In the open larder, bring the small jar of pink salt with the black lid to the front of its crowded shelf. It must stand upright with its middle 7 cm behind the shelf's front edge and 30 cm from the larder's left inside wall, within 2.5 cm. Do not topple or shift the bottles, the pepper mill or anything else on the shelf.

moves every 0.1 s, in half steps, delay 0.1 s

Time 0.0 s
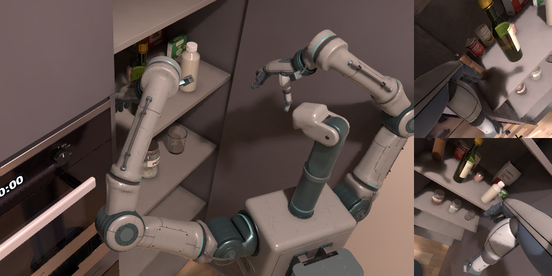C542 R566675483500600499433500574093t515490622i521603619m504605623r487605619l472601598e655674473 L478686461500600500568500427093t515510622i521397619m504395623r487394619l472398598e477706392

hold
L512498510499502504500
L529494527498508509500
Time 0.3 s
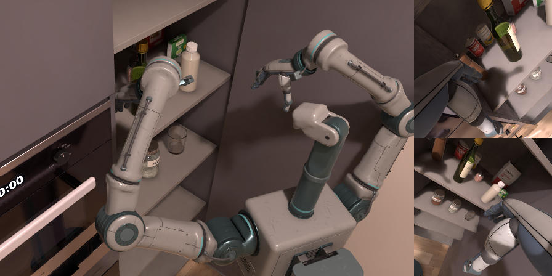C542 R566675483500600499433500574093t515490622i521603619m504605623r487605619l472601598e655674473 L478686461499600500568501426093t515510622i521397619m504395623r487394619l472398598e478706392

L549488546497514515500
L564486559495516519500
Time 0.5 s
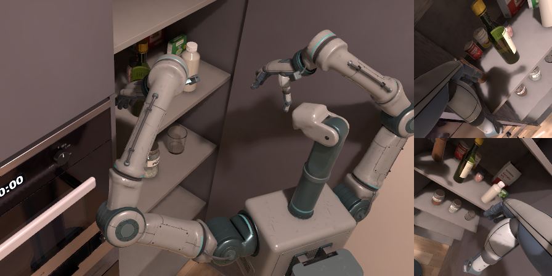C542 R565675483500600499433500574093t515490622i521603619m504605623r487605619l472601598e655674473 L483684466494600499564503423093t515510622i521397619m504395623r487394619l472398598e478703396

L574486568494518523500
L578486571494520523500
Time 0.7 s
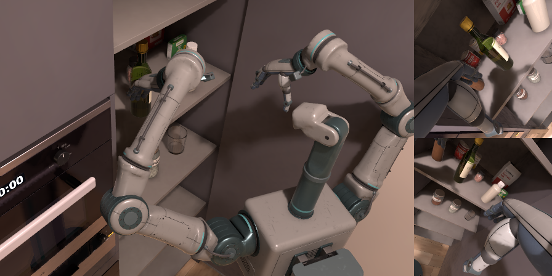C542 R566675483500600499433500574093t515490622i521603619m504605623r487605619l472601598e655674473 L491683473484599497558507419093t515510622i521397619m504395623r487394619l472398598e480698402

L574488571496522523500
L571492574497524525500
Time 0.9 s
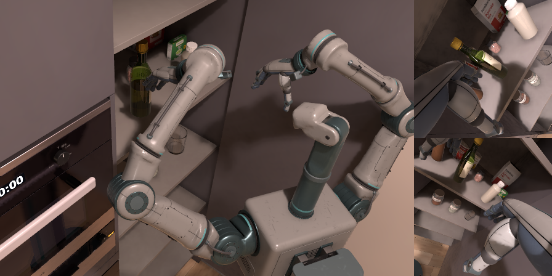C542 R566675483500600499433500574093t515490622i521603619m504605623r487605619l472601598e655674473 L499681481475597497550510414093t515510622i521397619m504395623r487394619l472398598e483694409

L558496581499526525500
L545498587502526524500
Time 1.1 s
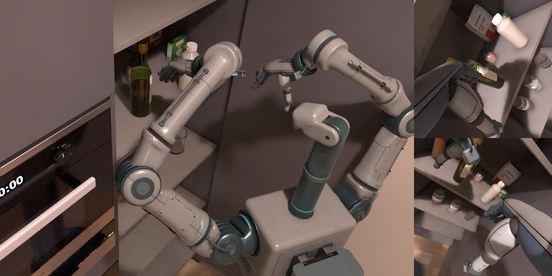C542 R566675483500600499433500574093t515490622i521603619m504605623r487605619l472601598e655674473 L506680490465594499541514410093t515510622i521397619m504395623r487394619l472398598e486691417

L524498593506524521500
L500494596508520521500
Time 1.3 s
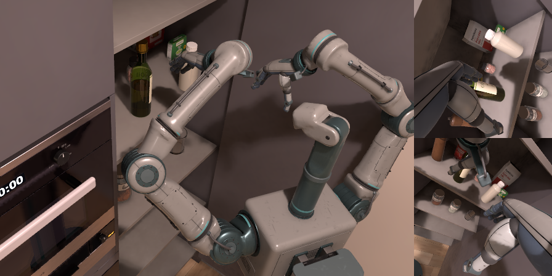C542 R566675483500600499433500574093t515490622i521603619m504605623r487605619l472601598e655674473 L509680500458591504531518407093t515510622i521397619m504395623r487394619l472398598e487691424

L477492596510516521500
L462490593512510520500
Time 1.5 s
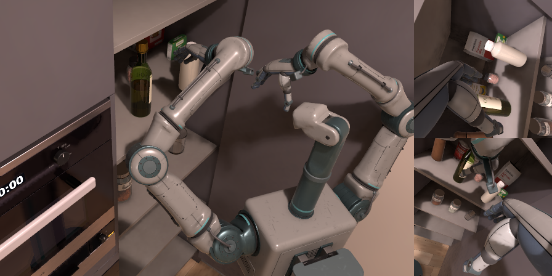C542 R566675483500600499433500574093t515490622i521603619m504605623r487605619l472601598e655674473 L507679511451587509523523405093t515510622i521397619m504395623r487394619l472398598e488693431

L457488583514506520500
L457486575515504517500
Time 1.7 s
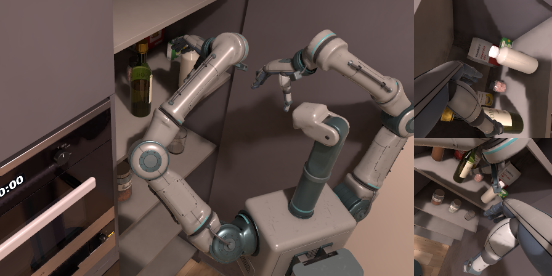C542 R566675483500600499433500574093t515490622i521603619m504605623r487605619l472601598e655674473 L503678520445583514519529406093t515510622i521397619m504395623r487394619l472398598e489695435

L461486562515504515500
L468488547512502512500
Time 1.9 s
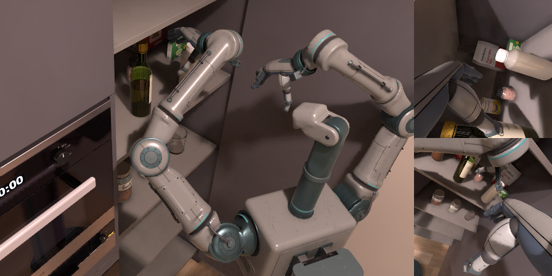C542 R566675483500600499433500574093t515490622i521603619m504605623r487605619l472601598e655674473 L499676528441578519516534407093t515510622i521397619m504395623r487394619l472398598e489697439

L479492530508500509500
hold
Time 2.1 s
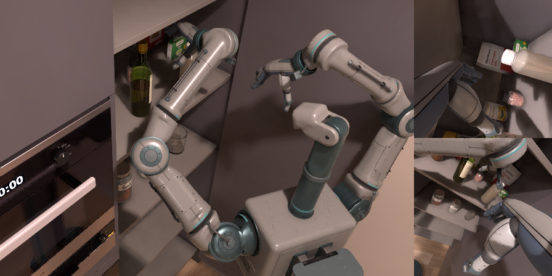C542 R566675483500600499433500574093t515490622i521603619m504605623r487605619l472601598e655674473 L496675532439576522514538408093t515510622i521397619m504395623r487394619l472398598e489698441

L498498500502500502500
hold
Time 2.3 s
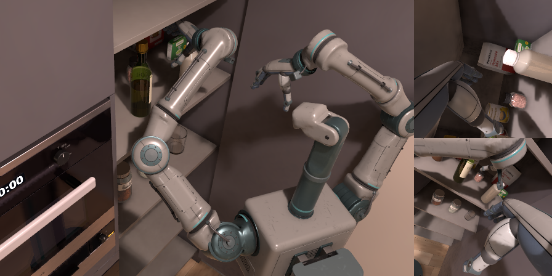C542 R566675483500600499433500574093t515490622i521603619m504605623r487605619l472601598e655674473 L496675532438575522514538409093t515510622i521397619m504395623r487394619l472398598e489698441

hold
L498500500
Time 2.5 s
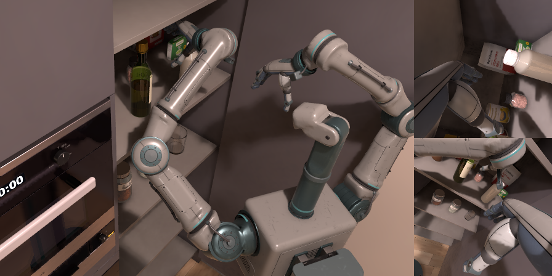C542 R566675483500600499433500574093t515490622i521603619m504605623r487605619l472601598e655674473 L496675532438575522514539409093t515510622i521397619m504395623r487394619l472398598e489698440

L495504505498502500500t500495500i500504501m500505500r500505500l500503502
L483512517495504505500
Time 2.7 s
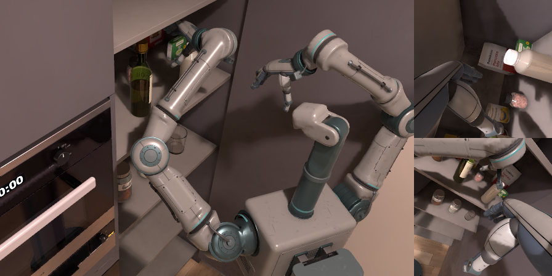C542 R566675483500600499433500574093t515490622i521603619m504605623r487605619l472601598e655674473 L496675532438575522513538409093t515509622i521397619m504396623r487396620l472399599e489698441

L467522533490506510500t500495500m500505500r500505500l500503502
L456536547486508513500t500496500m500504500r500504500l500503501
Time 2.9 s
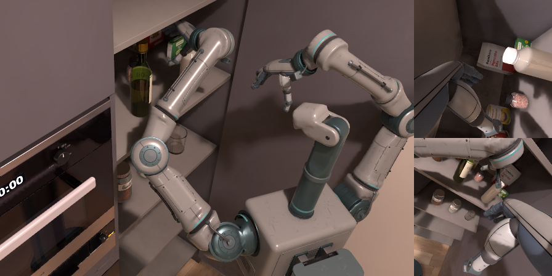C542 R566675483500600499433500574093t515490622i521603619m504605623r487605619l472601598e655674473 L492677536436574521510535407090t515505622i521400620m504400623r488400620l472401600e488700442

L449544552484510513500l500502501
L446550551483510515500i500502501r500501500
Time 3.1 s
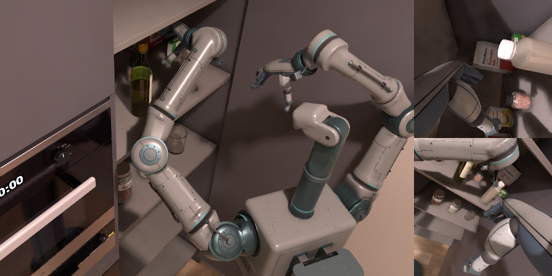C542 R566675483500600499433500574093t515490622i521603619m504605623r487605619l472601598e655674473 L487682541433572519505530405086t515503622i521401620m504402623r488402620l472403601e488702444

L450554546481508516500l500501501
L453562541481508516500i500502501l501500500
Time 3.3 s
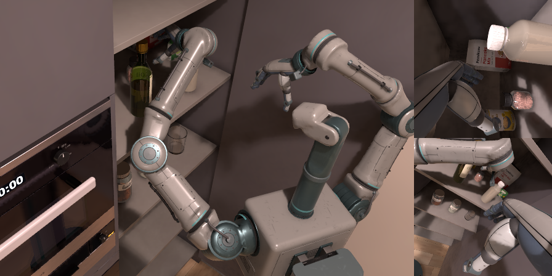C542 R566675483500600499433500574093t515490622i521603619m504605623r487605619l472601598e655674473 L481688546429569515501523403085t515502622i521402621m504402623r488402620l472403601e488705447

L456566537481508518500l501500500
L457570529481506518500l500499500
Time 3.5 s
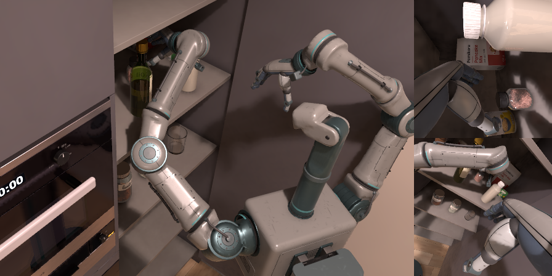C542 R566675483500600499433500574093t515490622i521603619m504605623r487605619l472601598e655674473 L476695550425565513496515401085t515502622i521403621m504402623r488402620l472403601e487708448

L459574522483504515500
L466570513485502515500
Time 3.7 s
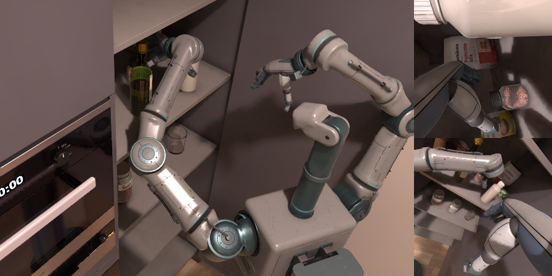C542 R566675483500600499433500574093t515490622i521603619m504605623r487605619l472601598e655674473 L471703553421561509494508400084t515502622i521403621m504402623r488402620l472403601e486711449

L472560505488500512500
L480546502491500508500
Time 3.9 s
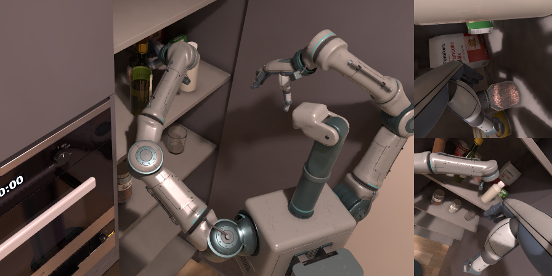C542 R566675483500600499433500574093t515490622i521603619m504605623r487605619l472601598e655674473 L468710554418557507494503400084t515502622i521403621m504402623r488402620l472403601e485713449

L488534500493500505500
L494516499
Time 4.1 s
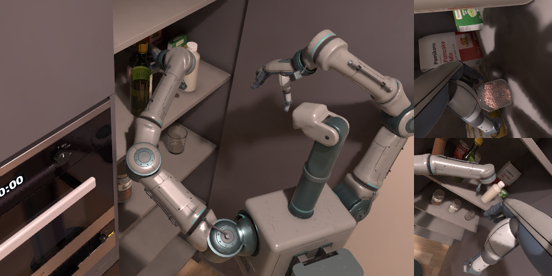C542 R566675483500600499433500574093t515490622i521603619m504605623r487605619l472601598e655674473 L466713554417556505494500400084t515502622i521403621m504402623r488402620l472403601e484715449

hold
hold
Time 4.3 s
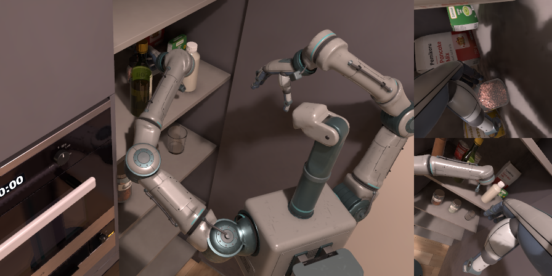C542 R566675483500600499433500574093t515490622i521603619m504605623r487605619l472601598e655674473 L466714553417555505494499400084t515502622i521403621m504402623r488402620l472403601e484715449

L502500500t500499500i500501500m500501500l500501500
L500502500t500495500i500505501m500505500r500504500l500504502
L500506500i500503501l500502501
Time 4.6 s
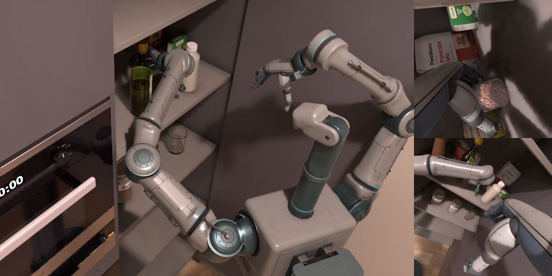C542 R566675483500600499433500574093t515490622i521603619m504605623r487605619l472601598e655674473 L466714553417555505494499400083t515502622i521404621m504403623r488402620l472404601e484715449

Lt500495500i500502501m500505500r500504500l500499500
L500500500t500496500i500512501m500505500r500504500l500503501
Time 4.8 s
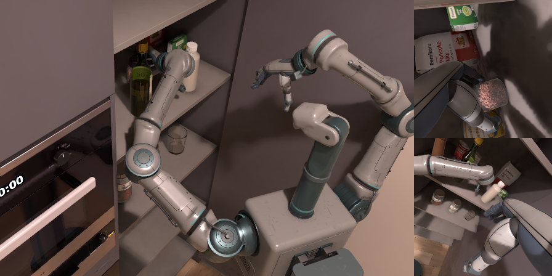C542 R566675483500600499433500574093t515490622i521603619m504605623r487605619l472601598e655674473 L466715553417555505494499400077t515498622i521406622m504407623r488405620l472406602e483715448

L501486494500498500500i500504501m500505500r500504500
L505476483500494500500t500497500i500505501m500505500r500504500l500503501
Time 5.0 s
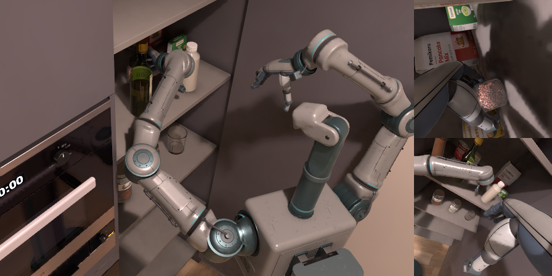C542 R566675483500600499433500574093t515490622i521603619m504605623r487605619l472601598e655674473 L466714553417555505494499400070t515496622i521412623m504410623r488407620l472407602e484715448

L518478466500488500500t500497500i500506500m500505500r500504500l500499500
L532488453498484500500i500501500m500505500r500504500
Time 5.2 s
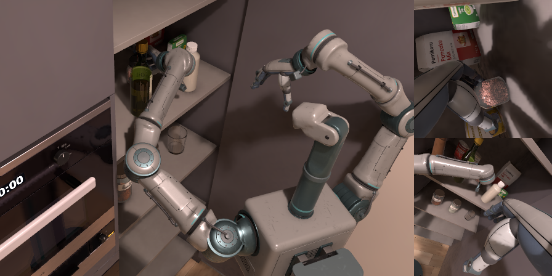C542 R566675483500600499433500574093t515490622i521603619m504605623r487605619l472601598e655674473 L467712551417555502497499400067t515495622i521412623m504412623r488410620l472408603e484713447

L545492447500486500500t500497500i500499500m500505500r500504500
L549498448500490500500t500497500m500505500r500504500l500503501
